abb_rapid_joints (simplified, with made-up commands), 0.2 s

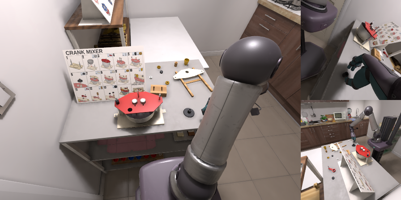R joints 27 31 -29 102 38 84 -154, 342 -213 44, 0 0 -100, 15 99 0, 28, tips 15 26 125, 24 68 126, 7 69 125, -10 40 66, -21 39 60. Torso joints 614. Base. Camera 17 144 634, 62 -7 -78, -11 -99 0
MoveAbsJ [27.1,30.9,-28.6,102.5,38.4,83.6,-153.7], v10, fine, tool0;
g_MoveTo 27.8;
Set_thumb [14.9,25.6,124.7];
Set_index [23.9,67.9,125.7];
Set_middle [6.7,68.8,125.4];
Set_ring [-9.6,40.5,65.9];
Set_little [-21.4,38.7,59.7];
Set_torso [614.2];
Set_base [0.0,0.0,0.0];

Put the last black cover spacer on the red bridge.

MoveAbsJ [27.7,33.1,-27.8,103.2,39.5,81.3,-155.3], v80, fine, tool0;
g_MoveTo 27.5;
Set_thumb [15.1,25.7,124.6];
Set_ring [-9.6,40.5,66.0];
Set_little [-21.0,38.7,59.2];
